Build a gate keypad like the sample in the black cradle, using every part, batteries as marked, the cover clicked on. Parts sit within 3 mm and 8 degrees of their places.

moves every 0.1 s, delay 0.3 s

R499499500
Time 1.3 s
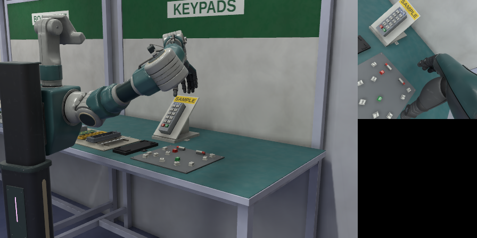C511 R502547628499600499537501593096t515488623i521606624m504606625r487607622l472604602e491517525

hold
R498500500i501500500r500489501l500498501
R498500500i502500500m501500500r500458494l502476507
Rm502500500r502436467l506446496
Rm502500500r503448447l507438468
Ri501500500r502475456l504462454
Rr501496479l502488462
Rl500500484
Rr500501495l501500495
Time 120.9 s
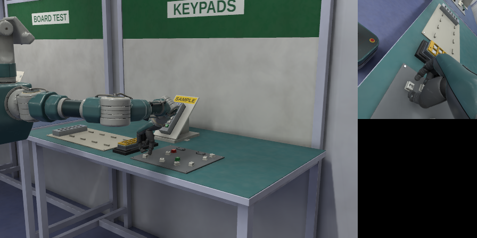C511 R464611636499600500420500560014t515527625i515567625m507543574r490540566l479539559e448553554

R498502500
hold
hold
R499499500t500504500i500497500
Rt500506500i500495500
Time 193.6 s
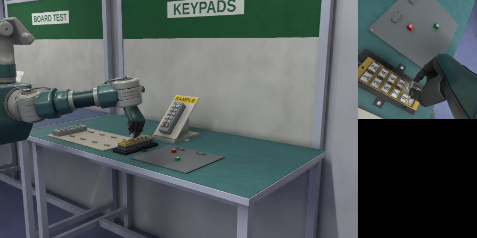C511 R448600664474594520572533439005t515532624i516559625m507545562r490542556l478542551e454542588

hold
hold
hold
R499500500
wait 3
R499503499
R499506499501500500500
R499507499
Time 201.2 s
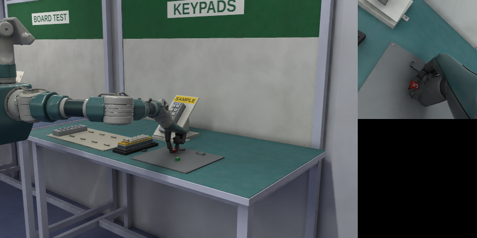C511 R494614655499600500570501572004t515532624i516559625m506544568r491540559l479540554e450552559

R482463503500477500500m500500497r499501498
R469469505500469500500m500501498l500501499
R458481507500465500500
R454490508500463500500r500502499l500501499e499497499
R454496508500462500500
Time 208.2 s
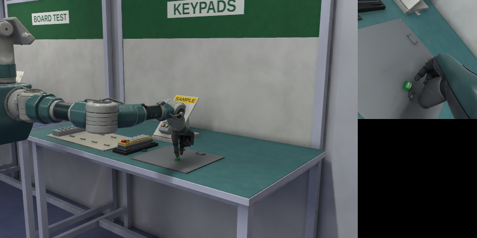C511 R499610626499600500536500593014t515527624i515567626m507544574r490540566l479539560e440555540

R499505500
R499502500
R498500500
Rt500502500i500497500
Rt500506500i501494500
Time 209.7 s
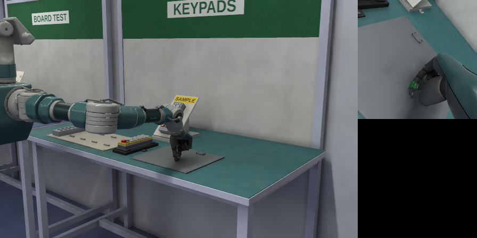C511 R498613627499600500537500593004t515532624i516559625m507544571r490540564l479539558e440555540

Rm500500497r500500497l500500498
hold
R499492500499501500500m500500497r500501497l500501498
R498483500499503500500
R493471504498511500500
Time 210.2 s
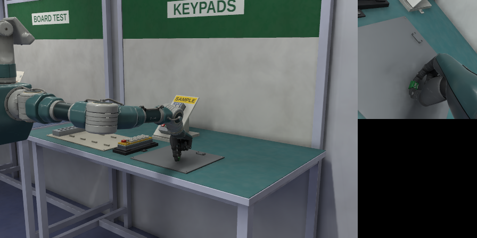C511 R498613627499600500537500593004t515533624i516560625m507544567r490540560l479539554e440555540

R488463507497521501500m500500497r499501498l500501498
R478466514496529503500
R469476520495533504500
R464486524495535505500m500501499r500502499l500501499
R463494524496537506500
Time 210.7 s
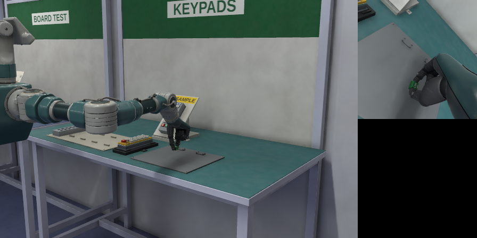C511 R493599629496600496561506579004t515533624i516560625m507544563r490541556l478541551e440554540

R463499523496537506500
R463500523497537507500e516486537
R463500523498537507500e516484540
R463500522499538507500e514488541
R460502522500537508500e511491541
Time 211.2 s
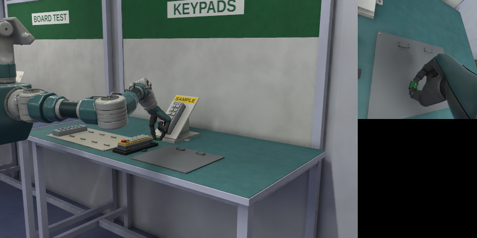C511 R474596641482598496595518524005t515533624i516560625m507545562r490543556l478542550e448551554

R459501523501537508500e509492542
R458502523501535507500
R459505523501531506500
R467509517501523505500
R479512510501514503500
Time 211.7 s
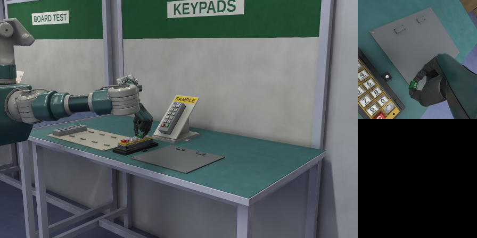C511 R453596654474596513586529459005t515533624i516560625m507545562r490543556l478542550e454546576

R489510504501507502500
hold
hold
R498503500500500501500
R499506500500501501500
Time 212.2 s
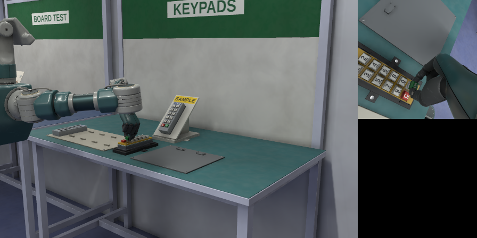C511 R444600659474594521572533440005t515533624i516560625m507545562r490543556l478542550e455547584

R499507500
R499505500
R498503500
R498502500
hold
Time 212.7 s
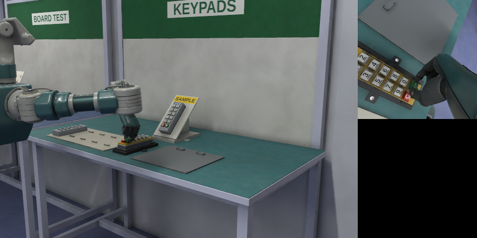C511 R444603659473594521572534439005t515533624i516560625m507545562r490543556l478542550e455548584

hold
Rt501508498i501492497
Rt500503499i500497499
Rt500499500i500501500
Rt500499500i500501500
Rt500498500i500502500
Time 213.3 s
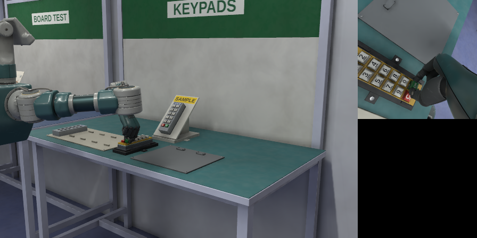C511 R444604659473594521572534439005t515533624i516560625m507545562r490543556l478542550e455548584

Rt500498500i500503500
Rt500497500i499503500
Rt500499500i499503500
R499499500i500501500
Ri500501500m500499503r500498502l500499502
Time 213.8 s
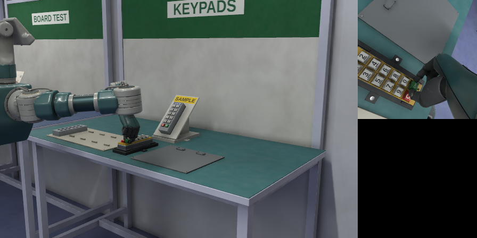C511 R444604659473594521572534439009t515529624i516562625m507545562r490543556l478542550e455548584

Rm500499504r500499504l500499503
Rm499499508r500497505l501498506
Rm499500505r500499506l501499503
Rl501498504
R499496500m500500502r500500504l501499503
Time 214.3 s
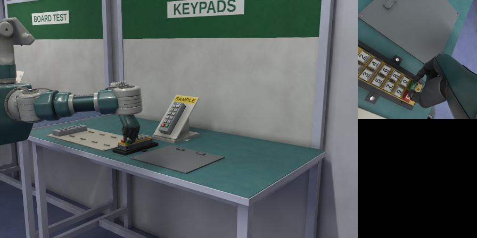C511 R444604659473594521572534439011t515529624i515565625m507544567r490541559l478541554e455548584

R499493500m500500502r500500502
R498493500m500500502r500500502l500500502
R498494500m500500502
Rm500500502r500500501l500500501
Rm500500502
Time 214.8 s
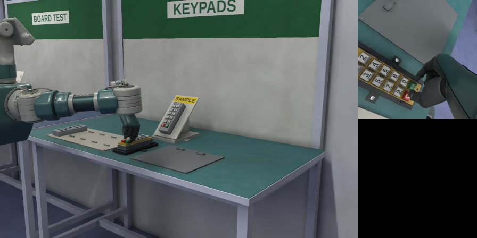C511 R444602659473594521572534439011t515529624i515565625m506544571r490540565l479539558e455548584

Rm500500502
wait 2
Rt500495501i500506501m500500504
Rt500483502i500518502m499504522
Rt500470501i502530501m498527543
Rt500466498i506531498m497548545
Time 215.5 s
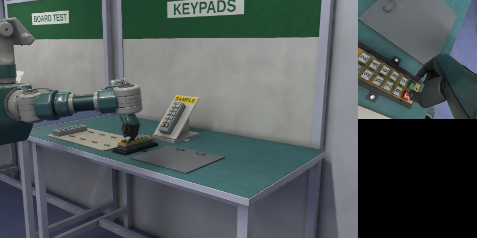C511 R444601659473594521572534439011t515529624i515565625m506543574r490540566l479539559e455547584

Rt500474497i506523497m501558528
Ri506512497m502537508
Rm502520500
hold
R499498500t500503501i501493501m501496500
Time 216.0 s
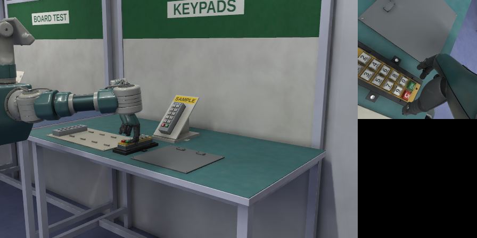C511 R444601659473594521572534439094t515490624i521603625m505595626r490540566l479539559e455547584

R498490501500499500500t500509501i500488501m501488500
R494483504499496500500t500514501i500485501m500488500e499489506
R483484516499488499500t500514500i500494500m500489500e498480517
R471489529499480498500t500505500i500494500m500495500e497480531
R463494538499472497500t500502500i500499500m500499500
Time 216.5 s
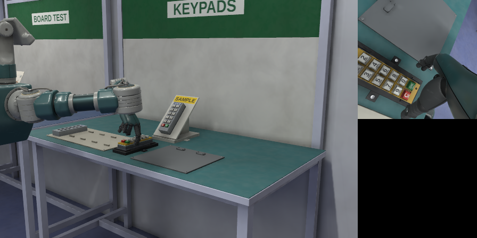C511 R443598660473594521572534440088t515494624i523596625m507597625r490540566l479539559e454545585

R459497542499466496500t500502500i500497500m500498500
R459499541499464496500
R460499539500464496500
R462499536501463497500e489495534
R463499535501463497500e489495530
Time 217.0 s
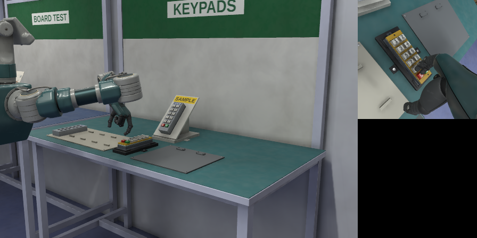C511 R426594676471596505593529479071t515504624i523589625m506590625r490540566l479539559e451539607

R465499534502463496500e489497527
R465500533503463496500e490503525
R466500532503464497500e491509523
R466499532504464498500e491509521
R466499531504463498500e491508519
